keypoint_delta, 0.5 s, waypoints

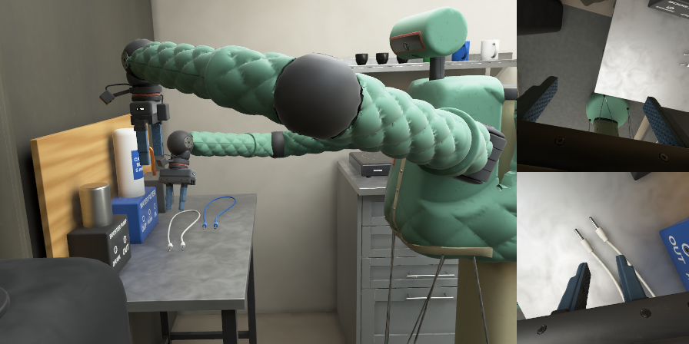R -285 398 1389, -9 93 -35, -96 1 27, 34. L -247 162 990, 0 100 0, 2 0 100, 110. Base. Camera 523, -1 21 98, 100 4 0

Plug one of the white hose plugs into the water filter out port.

R467575449532506532529505490 L500500499501499501501499501 B500500500
